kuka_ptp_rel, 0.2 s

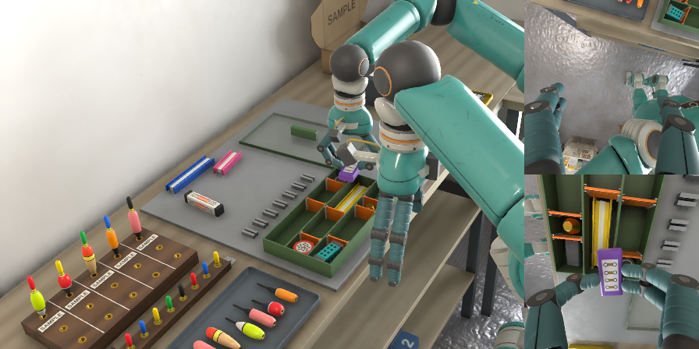R joints 139 58 -89 106 109 -84 76, 486 -75 855, 0 0 -100, 100 -2 0, 26, tips 0 -23 130, 12 20 130, -12 20 130. L joints 84 138 -9 119 -34 109 -52, 267 337 1058, 0 0 -100, 0 -100 0, 126, tips 0 75 145, 12 -74 147, -12 -74 147. Torso joints 292. Base. Camera 95 994 1626, 41 -72 -56, -90 -43 -9

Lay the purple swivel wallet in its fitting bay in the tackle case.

R: PTP_REL {A1 0.57, A2 -6.72, A3 -1.03, A4 -8.71, A5 0.71, A6 -0.03, A7 3.14}
R: GRIP(10.8)
L: PTP_REL {A1 -0.21, A2 0.00, A3 0.18, A4 -0.05, A5 0.02, A6 -0.03, A7 0.03}
